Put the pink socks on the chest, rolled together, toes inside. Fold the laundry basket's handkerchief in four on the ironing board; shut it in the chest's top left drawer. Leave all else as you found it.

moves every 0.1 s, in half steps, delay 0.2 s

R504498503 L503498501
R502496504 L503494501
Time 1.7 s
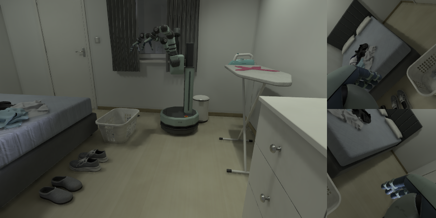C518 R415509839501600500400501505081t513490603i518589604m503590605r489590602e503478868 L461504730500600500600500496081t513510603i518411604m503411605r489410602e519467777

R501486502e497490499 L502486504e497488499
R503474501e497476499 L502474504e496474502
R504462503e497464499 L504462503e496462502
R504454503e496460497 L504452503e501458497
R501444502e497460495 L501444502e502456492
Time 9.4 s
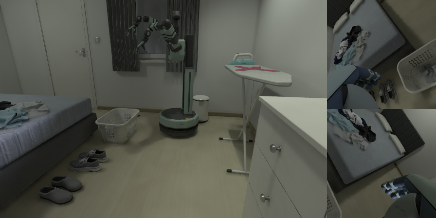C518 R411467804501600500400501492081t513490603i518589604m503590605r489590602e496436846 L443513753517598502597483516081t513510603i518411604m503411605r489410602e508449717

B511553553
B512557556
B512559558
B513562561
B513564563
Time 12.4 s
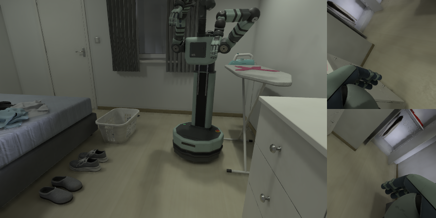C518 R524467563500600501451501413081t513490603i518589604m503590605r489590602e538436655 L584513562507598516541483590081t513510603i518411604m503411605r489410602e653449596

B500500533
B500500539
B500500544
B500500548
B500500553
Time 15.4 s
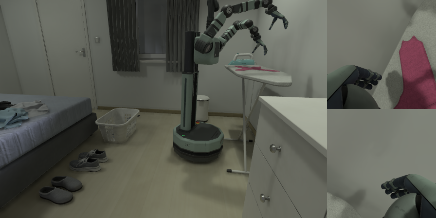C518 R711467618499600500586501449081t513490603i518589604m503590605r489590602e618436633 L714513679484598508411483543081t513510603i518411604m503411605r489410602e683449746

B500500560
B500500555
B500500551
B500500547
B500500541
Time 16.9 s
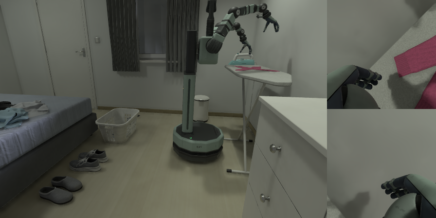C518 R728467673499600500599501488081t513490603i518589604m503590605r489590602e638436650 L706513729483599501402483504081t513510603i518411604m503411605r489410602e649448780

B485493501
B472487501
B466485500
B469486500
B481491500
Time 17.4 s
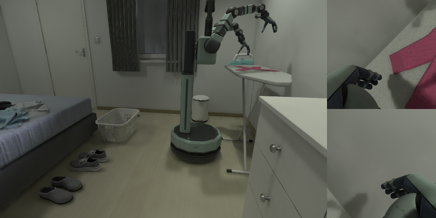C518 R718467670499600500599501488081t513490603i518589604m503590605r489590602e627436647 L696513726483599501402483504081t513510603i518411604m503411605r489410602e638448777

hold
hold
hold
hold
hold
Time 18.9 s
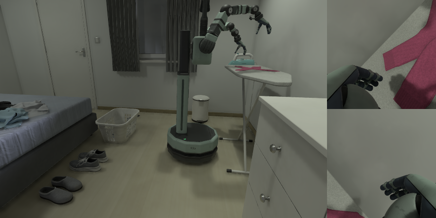C518 R707475667499600500598501481074t513496605i518582606m503583605r490583602e618432641 L691515724485599501401485503074t513504605i518418606m503417605r490417602e634449776

R432584487500522500500t500511500i500490500m500489500r500489500 L498526501501496493500t500489500i500510500m500511500r500511500
R431586485500522500500t500511500i500489500m500489500r500489500 L497524499501496493500t500489500i500511500m500511500r500511500
R431586485500522500500t500506500i500498500m500499500r500495500e507500476 L496524497501496493500t500494500i500502500m500501500r500505500
R432586487501524502500t501519497i500491499m500495499r500495500e519506481 L497524499501496493500t501481497i500509499m500505499r500505500
R434586487501524502500t500501500i500498500m500498500r500499500 L499524498501496493500t500499500i500502500m500502500r500501500
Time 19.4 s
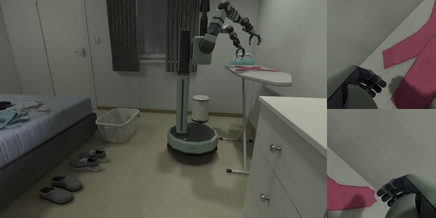C518 R690498663500600500592500461044t513511605i518567606m503568605r490567602e614429633 L691522725491600500400491500044t513489605i518433606m503432605r490433602e636451777

R433586486500522500500t500501500i500496500m500495500r500497500 L497524499499496494500t500499500i500504500m500505500r500503500
R432584487500522500500t500506499i500495499m500497500 L496524500499496494500t500494499i500505499m500503500
R430584487501522502500t500498500i500499500m500498500 L496524500501496493500t500502500i500501500m500502500
R434582487501522502500 L497522499501498493500
R449566489500518500500 L499518498500498496500
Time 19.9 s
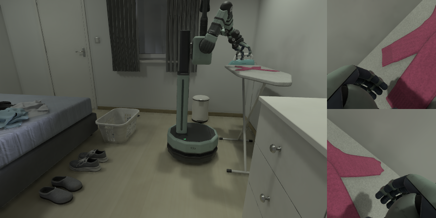C518 R672521660500600500582500443030t513520604i518561605m503564605r490564602e618431635 L691529725497600500400497496030t513480604i518439605m503436605r490435602e638453776

R461548491500514500500 L497514499501498497500
R478526496i500501500 Li500499500
R492508498 L496500497499500498500
hold
hold
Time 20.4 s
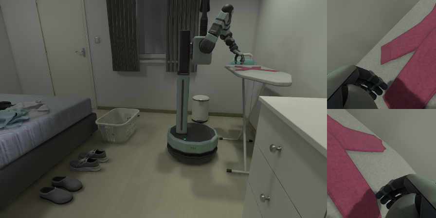C518 R664533658500600500576500435036t513515604i518564605m503564605r490564602e622434640 L691532725500600500400500495036t513485604i518436605m503436605r490436602e640454776

hold
hold
R496498497
L496498497
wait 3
R501514497500502500500 L502512499
R504530495 L504528498
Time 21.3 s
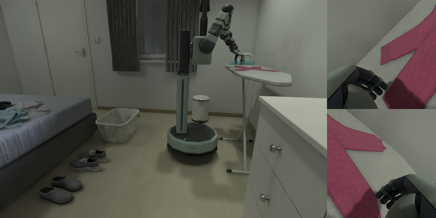C518 R664532658500600500576500435037t513515604i518564605m503564605r490564602e622434640 L691532725500600500400500495037t513485604i518436605m503436605r490436602e640454776

R506540494 L504540500
R507540496 L504542500
R503532496 L502532499
R497522499 L496520497502500499500
R496510497 L495508498
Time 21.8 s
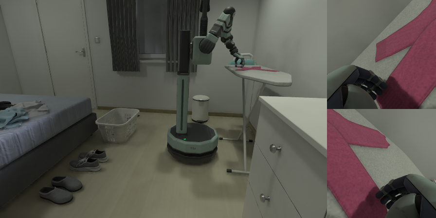C518 R666541657500600500575500434037t513515604i518564605m503564605r490564602e628439644 L692541725500600500400500495037t513485604i518436605m503436605r490436602e644458775

R496502497
hold
hold
L499500498
R499500498
R499504498 L498502496
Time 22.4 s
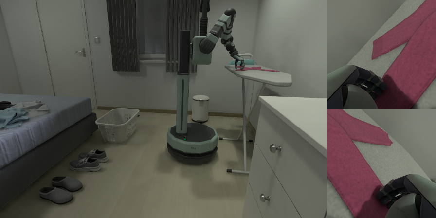C518 R666543657500600500575500434037t513515604i518564605m503564605r490564602e629440644 L692543725500600501400500495037t513485604i518436605m503436605r490436602e645458774

R497506499 L496504497
R497504499 L497504499
L497502499
hold
hold
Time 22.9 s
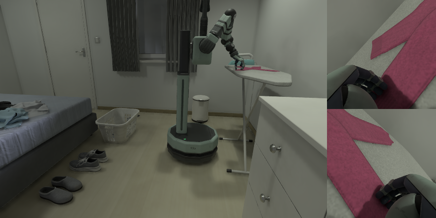C518 R666544657500600500575500434037t513515604i518564605m503564605r490564602e629440645 L692544725500600501400500495037t513485604i518436605m503436605r490436602e646459774

hold
R497502499 L497502499
R497504499 L497504499
R497504499i500499500m500499500 L499504498
R497504499 L499504498
hold
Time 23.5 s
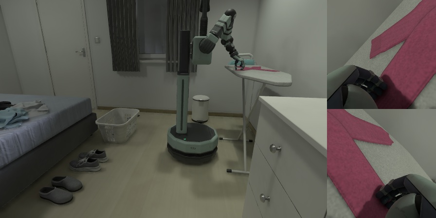C518 R666544657500600500575500434037t513515604i518564605m503564605r490564602e630441645 L692545725500600500400500495036t513485604i518436605m503436605r490436602e646459774

hold
R497504499t500503500i500497500m500497500r500496500 Lt500497500i500503500m500503500r500504500
Rt500504500i500495500m500495500r500495500 Lt500495500i500505500m500504500r500505500
Rt500504500r500495500 Lr500505500
R496506500t500504500i500495500m500495500r500495500 Lt500496500i500505500m500504500r500505500
Rt500504500i500494500m500495500r500495500 L495504498t500497500i500505500m500504500r500505500
R494504501r500495500 Lt500497500i500505500m500504500r500505500
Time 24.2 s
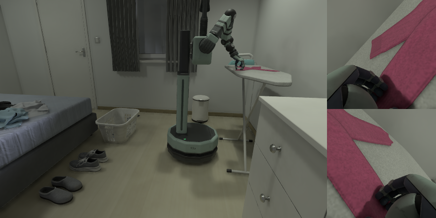C518 R666544657501600500575499434031t513518604i518562605m503560605r490559602e630441645 L693545725501600501400501495030t513481604i518439605m503439605r490441602e646459774

Rt500503500i500499499m500495500r500495500 Lt500497500i500506499m500504500r500505500
Rt500504500i500499499m500495500r500495500 Lt500496500i500502499m500504500r500505500
Rm500495500r500495500 Lm500504500r500505500
Rt500504500i500501500m500495500r500494500 Lt500496500m500504500r500505500
Rt500504500m500501500r500494500 Lt500496500i500499500m500504500r500505500
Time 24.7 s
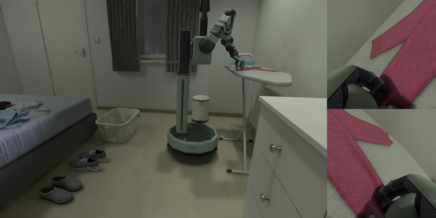C518 R666544657501600500575499434023t513522604i518560605m503555605r490552602e629441645 L693545725501600500400501495022t513477604i518441605m503444605r490448602e646459774

Rm500501500r500494500 Lm500505500r500505500
Rt500504500r500494500 Lt500496500r500505500
R497504499t500504500r500494500 Lt500496500m500499500r500506500
Rt500504500r500494500 Lt499496500m500499500r500506500
Rt500505500 Lt499496500i500499500r500506500
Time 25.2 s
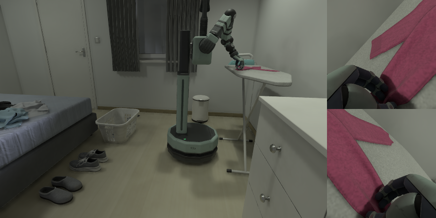C518 R666544657500600500575499434019t513526604i518561605m503555605r490544603e630441645 L692545725501600500400501495017t513473604i517441605m503447605r490455602e646459774

Lt500496500
Rt500505500 Lt500495500i500499500
Rt500506499 L497504499t500495500
Lt500495500
Rt500506499 Lt500494499
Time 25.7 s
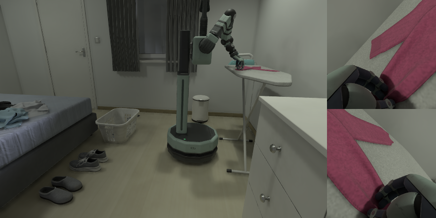C518 R666544657500600500575500434015t513531605i518561605m503555605r489538603e630441645 L692545725501600501400501495012t513468605i517440605m504446605r489462603e647459774

Rt500504500 Lt500493499
Lt500494498i500501500m500501500r500488500
R497506499t500504500 Lt501490496i500504499m500503499r500486499
Rt500504499i500499500m500499500r500510500 Lt502485493i500508499m500504499
R497504499t501509496i500495499m500497499r500514499 Lt501486494i500508499m500505499r500494500
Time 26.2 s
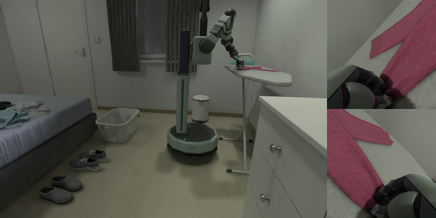C518 R666544657500600500575500434009t513537605i518561605m503555605r489538603e630441645 L692545725501600501400501495006t513462604i517440605m504446605r489457603e647459774

Rt501515493i500492499m500495499
Rt501514493i500491498
Rt501510495m500496499 Lt501488495
Lt501488494i500506498r500501500
hold
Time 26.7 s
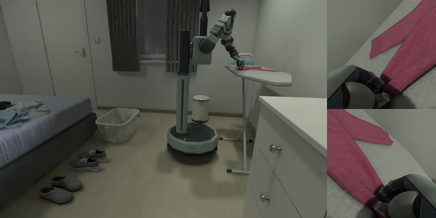C518 R666545657500600500575499434000t514544602i518558605m503554605r489551602e630441645 L692545725501600501400501495000t514458603i517443605m503447605r489448602e647459774

hold
R496492500 L495494498i500506499
R496480502 L495480498499500503500
R498466501 L495462496m500506498
R498456501 L495452496
R498460501 L494458494
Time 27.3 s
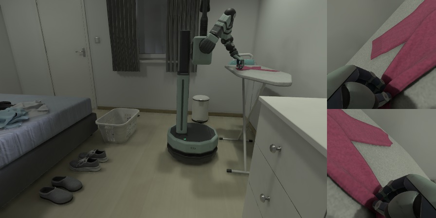C518 R666541658500600500575500434000t514545602i518557604m503553605r489552602e627438644 L692541725500600500400500495000t514457603i518444605m503447605r489449602e644457774

R498470501 L497468495
R500484500 L498482496
L499494498
hold
hold
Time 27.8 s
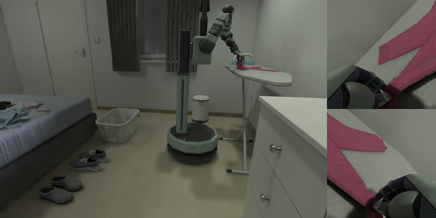C518 R666534658500600500575500434000t514545602i518557604m503553605r489552602e623435641 L692534724500600500400500495000t514457603i518444605m503447605r489449602e641454774

hold
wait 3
R498480492501492502500 L489480492499502503500
R498460483502482504500 L479460486500504504500
R495440473504474503500e468474419 L467438477502508504500
R494426467503468505500e472482392 L461422469502510504500
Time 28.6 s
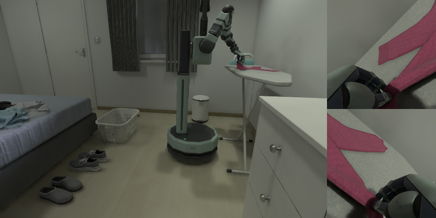C518 R666532657499600500578501437000t514545602i518557604m503553605r489552602e621433636 L691532723498600500400498496000t514457602i518444605m503447605r489449602e639452774

R495420464503466505500e478494378 L458418468501510506500
R496426463503464505500e481510379 L456424469501510506500
R498442462503464505500e483520387 L454440468501510506500
R498456458503464505500e478526399 L449456464501510506500t500488495
R496472454503464505500 L445472461499510507500e489486488
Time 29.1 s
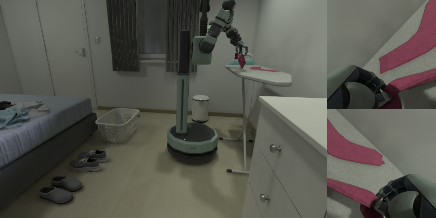C518 R665513649494600502593507464000t514545602i518557604m503553605r489552602e614432605 L680513716494600501400494504000t514457603i518444605m503447605r489449602e628442772

R495484453504464503500 L442482459499512507500e502494490
R495490453504464503500e479546414 L440488459501512506500e501492486
R496490454504464503500e487556416 L443490460500510504500
R503496460504466503500e491554432 L456494464499510503500
R514504467503468501500 L474502473499508503500e511498487
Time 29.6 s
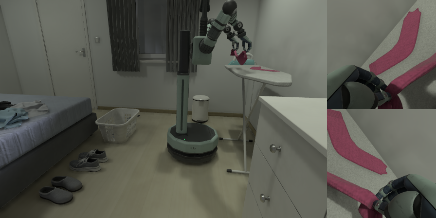C518 R664507637489599503599511497000t514545601i518557604m503553605r489552602e607443581 L665507705488599502402488514000t514456603i518443605m503447605r489449602e626439768

R529518482501472497500 L504518486497508499500e536516495
R545528494500476496500 L531530499498508496500e544524502
R553540501501478493500 L549540508497506495500
R556544504500478491500 L555542509496506493500
R555544505500480491500 L552544509497506490500
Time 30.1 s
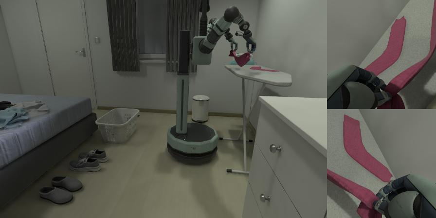C518 R672511631489599502597510524000t514545601i518557604m503553604r489552602e611453573 L665511700489599502403489522000t514456603i518443605m503447605r489449602e633442767

R552546504500482491500 L552546509497504490500
R550548505500482491500 L552548509498504492500
R550550505500482491500 L552550509498504492500
R548550504499484494500 L549550508499504494500
R545548503500488496500 L545548508499504494500
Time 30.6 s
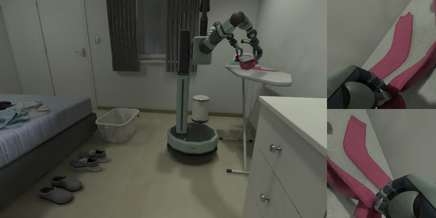C518 R687524632497600501591503541000t514545601i518557604m503553604r489552602e621460574 L680524702496600500404496527000t514456603i518443605m503447605r489449602e643451769

R540544503500492496500 L540546508
R535542502 L535544506
R530540502 L530540505
R526536502 L527538504
R519528501 L520530503
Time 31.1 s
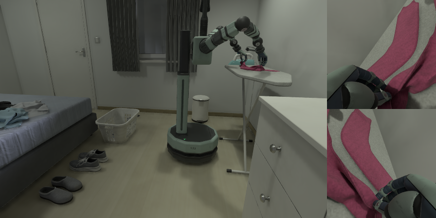C518 R699536633500600500587500549000t514546601i518557604m503553604r489552602e629465576 L692536704499600500404499529000t514456603i518443605m503447605r489449602e649458769

R510518502 L511520503
R503508501 L504508503
R498502501
L497498499
hold
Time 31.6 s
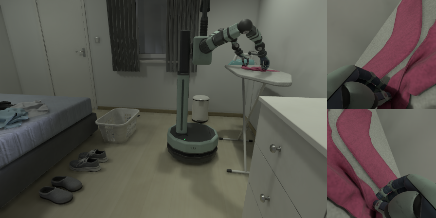C518 R704542633500600501587500549000t514546601i518557604m503553604r489552602e633468578 L697543705499600500404499529000t514456603i518443605m503447605r489449602e652463769

hold
Rt500503498i500496499m500499499r500502501 Lt500494497i500505499m501503499r500498500
Rt499487502i500501500m500505500r500507501 Lt499511502i500499500m501496500r500493500
Rt498472504i500506501m500511501r500511500 Lt498526502i500494500m500490500r500487500
Rt498469503i500507501m500512501r500510500 Lt498528501i500492500m500489500r500488500
Rr500507500 Lt499523500m500491500
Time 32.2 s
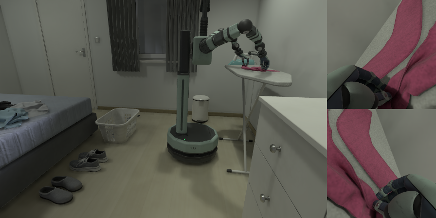C518 R704542633500600501587500549003t514541602i518557604m503555604r489556603e633468578 L697543705499600500404499529003t514460603i518443605m503446605r489445602e652463769

Rt500490500 Lt500511499m500496500
Rm500501500
Lt500501500
hold
hold
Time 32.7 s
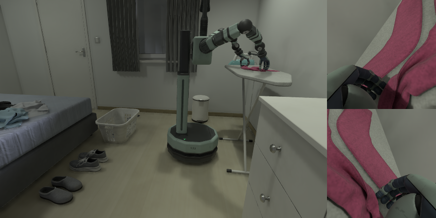C518 R704542633500600501587500549038t513514605i518564605m503565605r489565602e633468578 L697543705499600500404499529038t513486604i518435605m503435605r489435602e652463769

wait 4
R498498501
R498496501 L497496499
R498488501 L497490499
R497480499 L498480501
R497466499 L498464501
R498452501 L497450499
R498450501 L497452499
R498458501 L498460501
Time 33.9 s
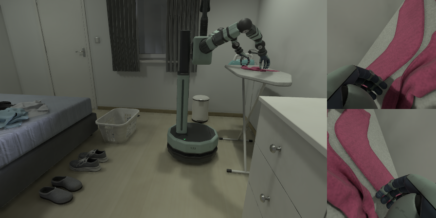C518 R704537633500600501587500549038t513514605i518564605m503565605r489565602e631465579 L697537705499600500404499529038t513486604i518435605m503435605r489435602e650459769

R500476500 L498476501
R500490500
L498498501
hold
hold
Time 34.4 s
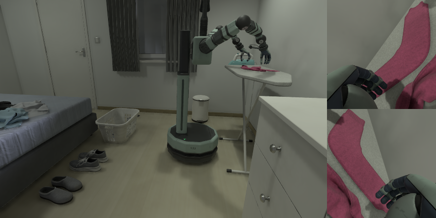C518 R704530633500600500587500549038t513514605i518564605m503565605r489565602e630462579 L697530705499600500404500529038t513486604i518435605m503435605r489435602e648457770

hold
hold
R496498500
L498500501
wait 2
R495516507500502500500 L503514501t500501500i500499500m500499500r500499500
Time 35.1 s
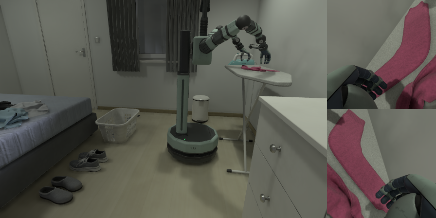C518 R703530633500600500587500549038t513514605i518564605m503565605r489565602e630462579 L697530705499600500404499529038t513486604i518435605m503435605r489435602e648457770

R493532513500504500500t500496500i500504500m500503500r500504500 L507530501499496498500t500504500i500496500m500496500r500496500
R493544513500504500500t500495500i500505500m500504500r500505500 L509542500
R492546511500504500500 L508544498500496500500
R492540506 L504540500t500502500r500498500
R495532503 L500534500i500499500m500499500
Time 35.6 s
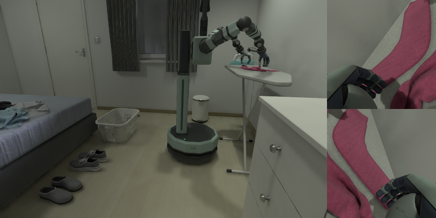C518 R702538636500600501589500546045t512510605i518568605m503568605r489569602e633465580 L699538705500600500404500527045t512489604i518432605m503432605r489431602e651460768

R496524500 L497524499
R498516501 L497516499
R497508499 L497510499
hold
L498498501
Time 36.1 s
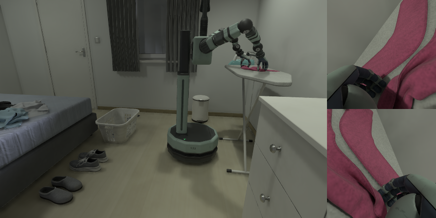C518 R702544636500600501589500546047t512509605i518569605m503569605r489570602e634467580 L699545705500600500404500526047t512490604i518431605m503431605r489430602e654463767

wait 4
R498500501 L498500501
R498502501t500500499 L497502499
R498504501 L497504499
hold
hold
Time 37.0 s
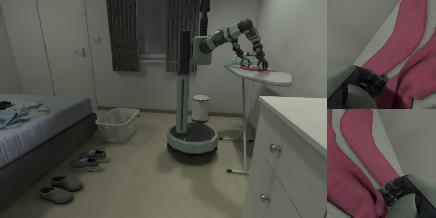C518 R702544636500600501589500546047t512509604i518569605m503569605r489570602e634467580 L699545705500600500404500526047t512490604i518431605m503431605r489430602e654463767

Rt500504500i500497500m500497500r500497500 Lt501497500i500503500m500503500r500503500
Rt500506501i500495500m500495500r500495500 L498502501t501495500i500505500m500505500r500505500
R497504499498500501500 Li500505500m500505500r500505500
Rt500505500i500495500m500495500r500495500 Li500505500m500505500r500505500
R499504498i500495500m500495500r500494500 Lt500495500i500504500m500505500r500505500
Rt500504500i500495500m500495500r500494500 Li500504500m500505500r500505500
Rt500504500i500495500m500495500r500494500 Li500504500m500505500r500505500
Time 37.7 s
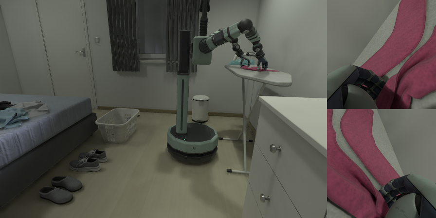C518 R702544636500600500589500546038t512513604i518565605m503563605r489564603e635467580 L698545705500600500404500526039t512489604i518437605m503437605r489436602e654463767

Rt500504500i500494500m500495500r500494500 Lt500495500i500504500m500505500r500505500
Rt500504500i500494500m500495500r500494500 Lt500494500i500504500m500505500r500505500
R497504499t500505500i500494500m500495500r500494500 Li500504500m500505500r500506500
Rt500504500i499493499m500495500r500494500 Lt500494500i500504500m500505500r500506500
Rt500505500i499492499m500495500r500494500 Lt500493500i500504500m500505500r500506500
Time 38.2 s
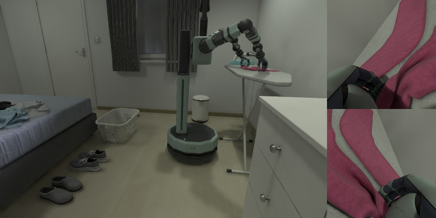C518 R702544636500600500589500546027t513518604i518560606m503555605r489554603e635467580 L699545705499600500404499526032t512488605i518443605m503445605r489444602e654463767

Rt500505500i500493499m500495500r500494500 Li500504500m500505500r500506500
Rt500505500i500495500m500495500r500494499 L500502500t501492500i500504500m500505500r500506500
Rt500505500i500496500m500495500r500494499 Lt501491500i500504500m500505500r500506500
Rt500506500i500496500m500495500r500494500 Li500504500m500505499r500506500
R500502500t500507500i500495500m500495500r500495500 Lt501490499i500504500m500506500r500506500
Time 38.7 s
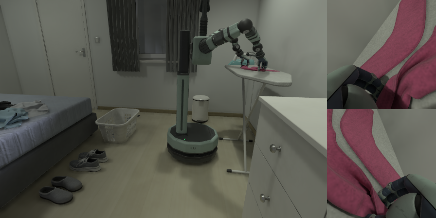C518 R702544636500600500589500546016t512522605i518552605m503549605r489546603e635467580 L698545705499600500404500526023t512485605i518448605m503451605r489452603e654463767

Rt500508499i500495500m500495500r500495500 Lt500490499i500505500m500505500r500506500
Rt500509499i500495500m500494500 L501502502t500495499i500505500m500505500
Rt500509499i500495500m500494500 Li500505500m500505499
Ri500494499 Li500505500m500504500
Rt501504499i500493498 Li500505499
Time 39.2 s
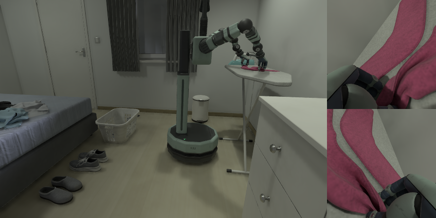C518 R702544636500600500589500546004t512527605i518546606m503542606r489539602e635467580 L699545705499600500404500526008t512478605i518455605m503459605r489461603e654463767

Rt501508498i500496499 Lt500496500i500503499m500501500
Rt501514496i499494498m501495498 Lt500490498i499504498m500502498
R496504497t502520494i499492497m501494497 Lt501484496i499505498m501504498
Rt502522493i499490496m501493496 L500502500t501481495i499506498m501504498
hold
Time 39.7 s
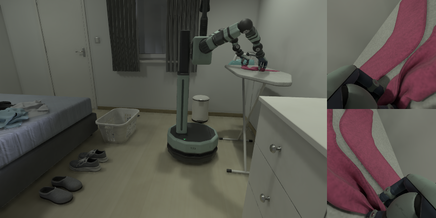C518 R702544636500600500589500546002t512527606i518543606m503540607r489538602e635467580 L699545705500600500404500526002t513476605i517462604m503462605r489461603e654463767

Ri498491496
hold
Li499508497
hold
R499498498 L499496498
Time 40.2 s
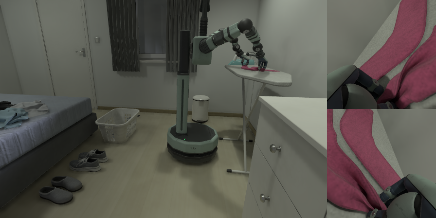C518 R702544636500600500589500546001t512528606i517543606m502540606r489538602e635467580 L699545705500600500404500526000t512474605i517461604m504462605r489461603e654463767

R499484498 L499482498t502483495
R497466499 L499464498
R496448500 L496444497
R496444500500502500500 L495438498501500497500
R498450501 L496448497
R498466501 L499464498
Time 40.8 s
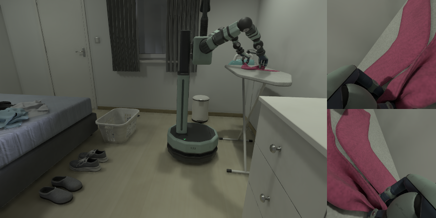C518 R702536636500600500589500546001t512528606i517543606m501540606r489538602e632462581 L699537704500600500404500526000t512474605i516461604m504462606r489461603e650458767

R500484500 L500482500
hold
hold
hold
hold
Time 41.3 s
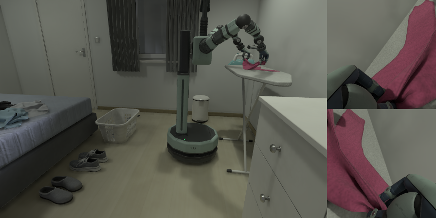C518 R702531636499600500589501545001t512528606i517543606m501540606r489538602e631460581 L699530704501600500403501526000t512474605i516461604m504462606r489461603e648456767

hold
R498484510502502499500 L506486511500502500500
R502470521 L515470524500504500500
R505454536499504498500 L524454537500506500500
R509446543499506498500 L531448545500508500500
R515454542500506500500 L540456542500508500500
